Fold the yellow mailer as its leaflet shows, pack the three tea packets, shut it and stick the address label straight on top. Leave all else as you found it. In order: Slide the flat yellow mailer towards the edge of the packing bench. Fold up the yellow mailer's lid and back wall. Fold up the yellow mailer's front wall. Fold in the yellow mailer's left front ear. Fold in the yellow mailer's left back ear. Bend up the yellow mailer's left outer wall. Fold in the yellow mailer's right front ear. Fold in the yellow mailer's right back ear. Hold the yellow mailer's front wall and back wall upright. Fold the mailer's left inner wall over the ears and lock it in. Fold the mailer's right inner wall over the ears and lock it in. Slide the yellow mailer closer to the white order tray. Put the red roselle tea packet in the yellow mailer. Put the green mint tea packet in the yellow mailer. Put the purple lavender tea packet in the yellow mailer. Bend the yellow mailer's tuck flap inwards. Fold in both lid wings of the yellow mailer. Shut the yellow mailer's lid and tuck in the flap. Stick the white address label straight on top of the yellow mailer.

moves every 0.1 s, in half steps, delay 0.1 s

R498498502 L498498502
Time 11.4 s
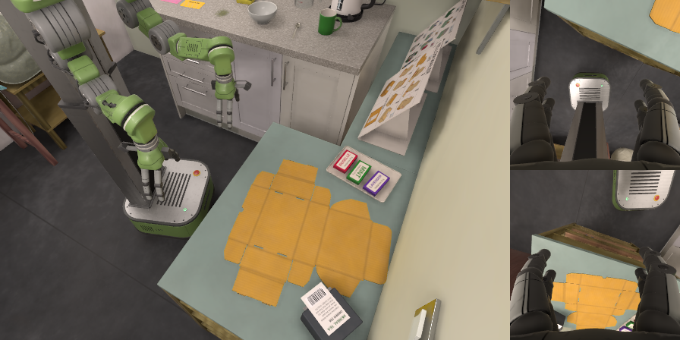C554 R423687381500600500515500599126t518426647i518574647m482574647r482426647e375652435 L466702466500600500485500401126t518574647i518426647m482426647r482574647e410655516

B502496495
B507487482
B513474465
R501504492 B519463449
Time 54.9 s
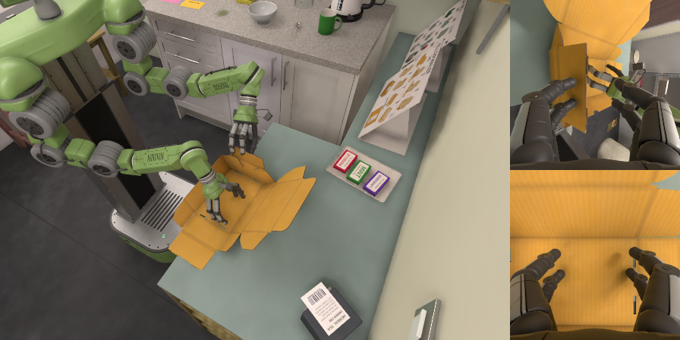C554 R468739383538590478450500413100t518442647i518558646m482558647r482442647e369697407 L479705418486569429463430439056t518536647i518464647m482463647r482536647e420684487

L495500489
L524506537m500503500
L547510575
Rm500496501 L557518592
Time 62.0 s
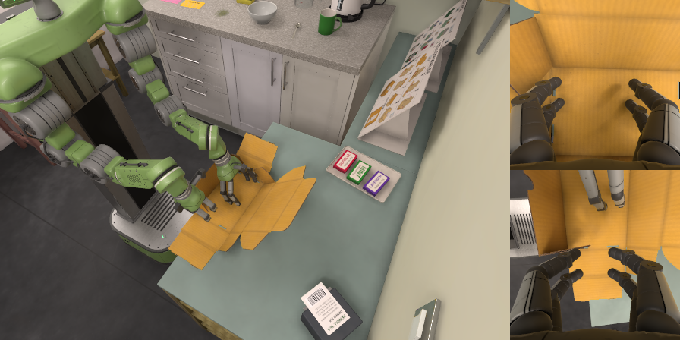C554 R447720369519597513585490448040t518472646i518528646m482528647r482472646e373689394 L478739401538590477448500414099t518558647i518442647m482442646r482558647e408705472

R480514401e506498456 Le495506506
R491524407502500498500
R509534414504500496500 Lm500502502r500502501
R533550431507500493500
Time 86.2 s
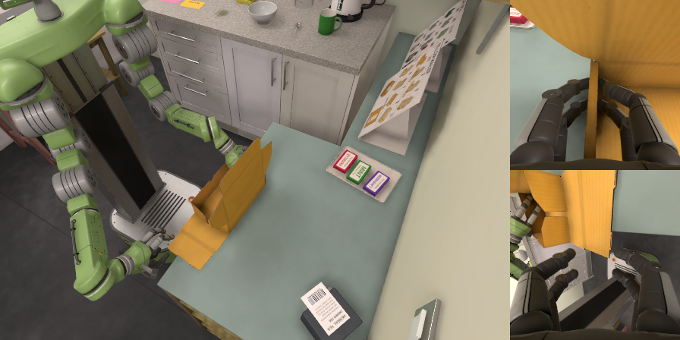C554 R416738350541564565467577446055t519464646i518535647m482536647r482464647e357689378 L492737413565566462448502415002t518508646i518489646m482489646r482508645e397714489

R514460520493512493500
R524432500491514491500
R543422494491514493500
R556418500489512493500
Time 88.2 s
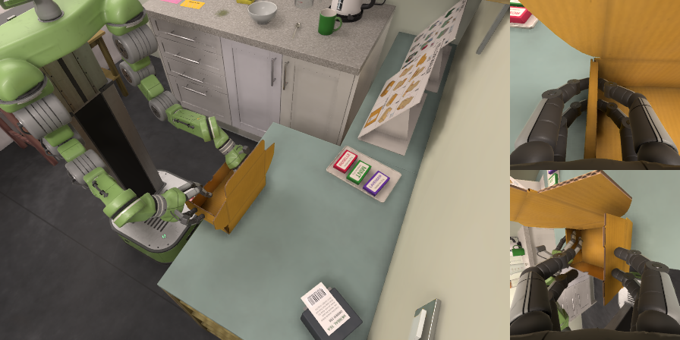C554 R448706366556569545463570439056t519464646i518536647m482534646r482464647e362688390 L492737413565566462448502415002t518508646i518489646m482489646r482508645e397714489

R443532408504498502500m500501500
R445536408514490501500m500502500
R447538406522486500500
R459536407516490502500
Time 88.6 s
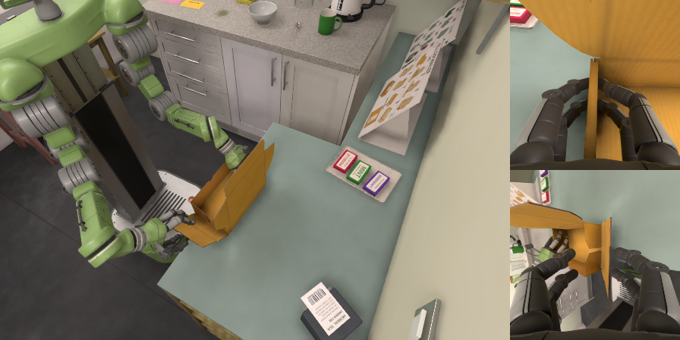C554 R436713347554567550464573441056t519464646i518536647m482534646r482464647e361685379 L492737413565566462448502415002t518508646i518489646m482489646r482508645e397714489

R474532417
R489520451
R498508484498502500500
hold
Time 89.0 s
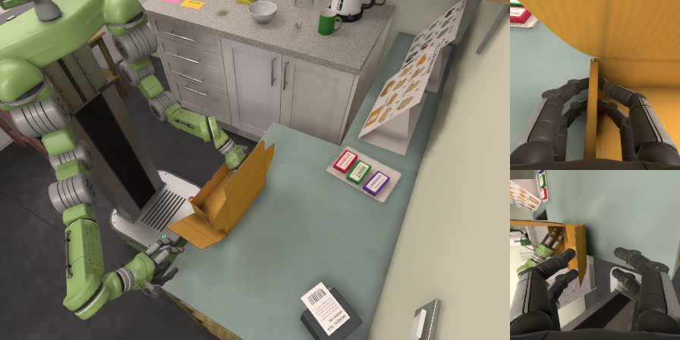C554 R430720330551563558467577446056t519464646i518536647m482535646r482464647e364681363 L492737413565566462448502415002t518508646i518489646m482489646r482508645e397714489

hold
hold
hold
R505524509500500502500
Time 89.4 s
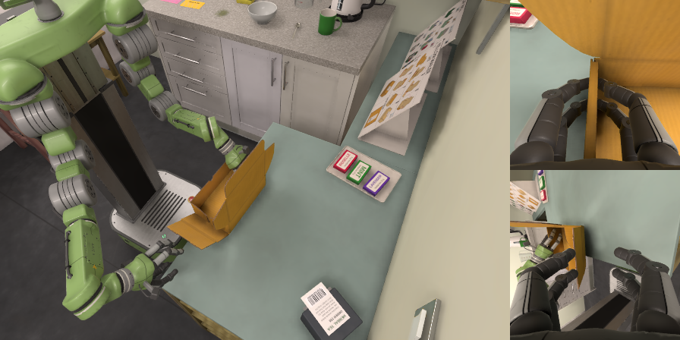C554 R430720330552563557467577445056t519464646i518536647m482535646r482464647e364682364 L492737413565566462448502415002t518508646i518489646m482489646r482508645e397714489

R509548515
R510562517502498502500
R510554517
R517518528
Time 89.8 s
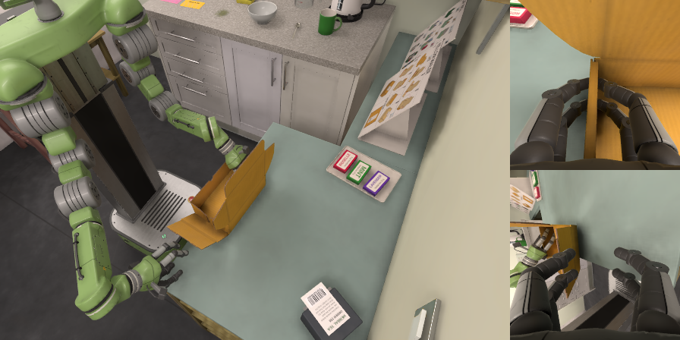C554 R432730332550564559466577446056t519464646i518536647m482535646r482464647e365686364 L492737413565566462448502415002t518508646i518489646m482489646r482508645e397714489

R526480545
R532454556
R536448560
R540452564
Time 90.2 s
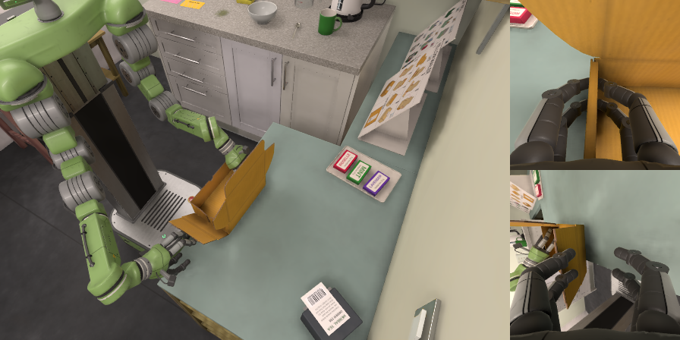C554 R437726341550564558466576445056t519464646i518536647m482535646r482464647e365687370 L492737413565566462448502415002t518508646i518489646m482489646r482508645e397714489

R543460569
R545472573
R545482573500502498500
R543496569497508494500
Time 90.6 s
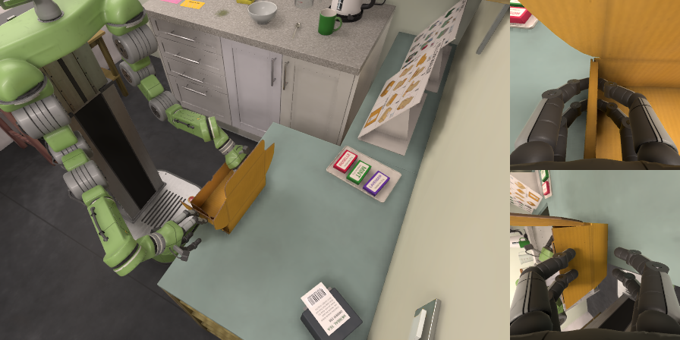C554 R446718356551564558466576445056t519464646i518536647m482535646r482464647e366686378 L492737413565566462448502415002t518508646i518489646m482489646r482508645e397714489

R540506564493514489500
R535516554491518485500
R532520541488522485500
R527522527471522493500 Li500547463m500545464
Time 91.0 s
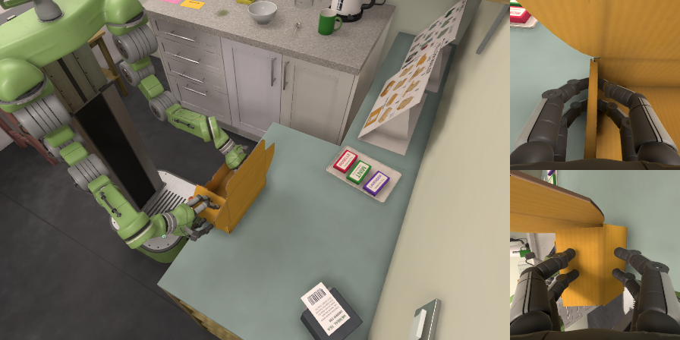C554 R454720367561562549466576445056t519464646i518536647m482535646r482466646e363691389 L492737414565566462448502414002t518507646i518489646m482489646r482508645e397714489

R524520519453522503500r500497501
R519522512451520505500
R516526506458518500500
R512534499475514493500
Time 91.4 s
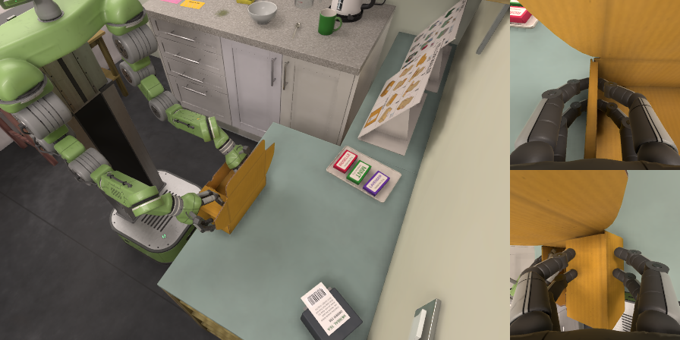C554 R459725370566572520457558431056t519464646i518536647m482536646r482462647e357697399 L492737414565566463448502414002t518507646i518489646m482489646r482508645e397714489

R509538495489512489500r500501500
R503530494497508492500r500502500
Rm500499501r500503500
Rr500504500
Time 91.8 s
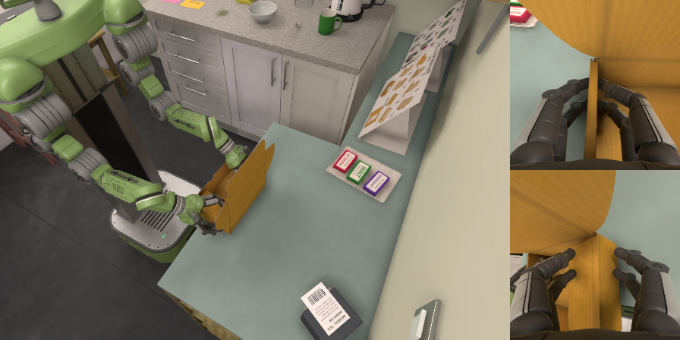C554 R461730369571570509455555429056t519464646i518536647m482536646r482461647e353701403 L492737414565566463448502414002t518507646i518489646m482489646r482508645e397714489

Re506548497
Rr500505500
Rm500499500e506544497
Rr500505499
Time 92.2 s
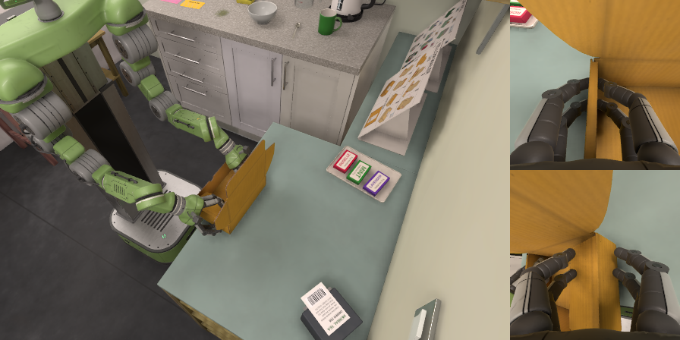C554 R461731369571570509455555429056t519464646i518536647m482536647r482462647e353703403 L492738414565566463448502414002t518507646i518489646m482489646r482508645e397714489

Rr500505499
hold
R502500502492500501500t500505500i500495500r500501500
R504504502477502508500r500499500
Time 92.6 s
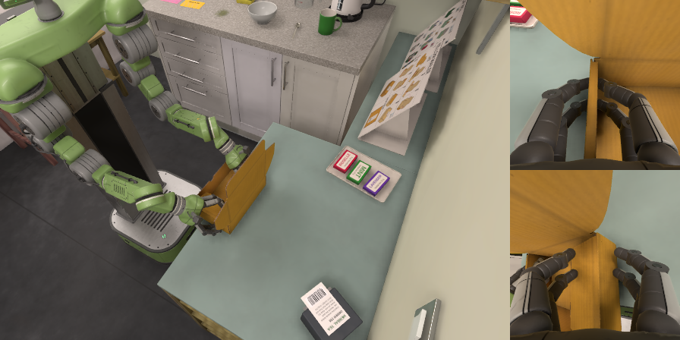C554 R461731369571570509455554429056t519464646i518536647m482536647r482464646e353703403 L492738414565566463448502414002t518507646i518489646m482489646r482508645e397714489

R504510504467504511500t500505500i500495500
R504516504465504512500t500505500i500495500
R504522502465504510500t500505500i500495500
R504524500465504510500t500505500i500495500r500500501
